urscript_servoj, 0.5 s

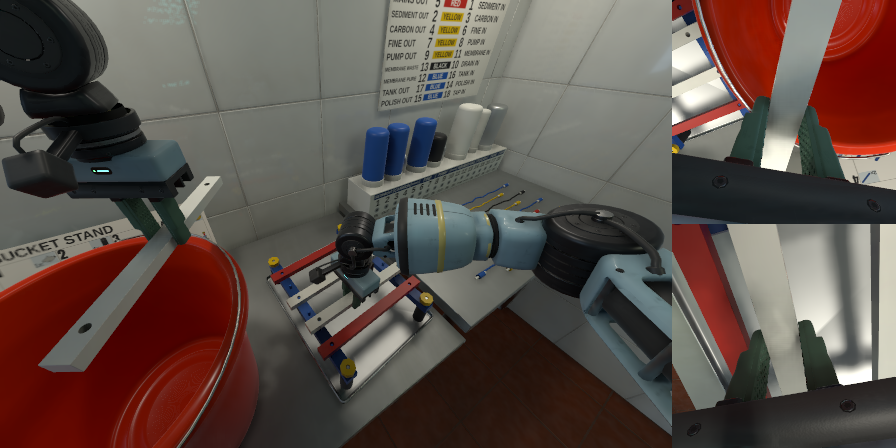R joints 109 17 -102 92 -94 77 -51, 483 -38 123, 0 0 -100, 80 60 0, 25. L joints 151 50 -103 114 119 -96 63, 405 231 407, 0 0 -100, -2 100 0, 25. Torso joints 442. Base. Head 0 40. Camera 179 0 614, 77 0 -64, 0 -100 0
servoj([1.9095, 0.2933, -1.7866, 1.5980, -1.6329, 1.3385, -0.8949]) # right
rq_move(196) # right
servoj([2.6355, 0.8763, -1.7976, 1.9905, 2.0741, -1.6705, 1.1064]) # left
rq_move(196) # left
set_torso([0.442])
set_base([0.000, 0.000, 0.0000])
set_head([0.0015, 0.6967])

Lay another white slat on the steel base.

servoj([1.8886, 0.2827, -1.8030, 1.5915, -1.6541, 1.3279, -0.8947]) # right
rq_move(219) # right
rq_move(215) # left
set_base([0.000, 0.000, 0.0002])
